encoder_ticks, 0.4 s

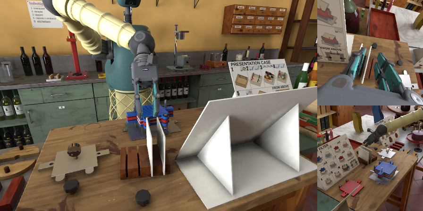R joints 120 16 49 82 81 48 77, 1001 -38 192, 66 -5 -75, -7 -100 1, 33. Torso joints 617. Base. Camera 1468 -117 388, -91 22 -36, 23 97 0
3409,2228,2606,2976,2973,2596,2920,33,617,0,0,2048

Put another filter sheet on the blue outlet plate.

3383,2218,2600,2955,2959,2582,2929,22,617,0,0,2048
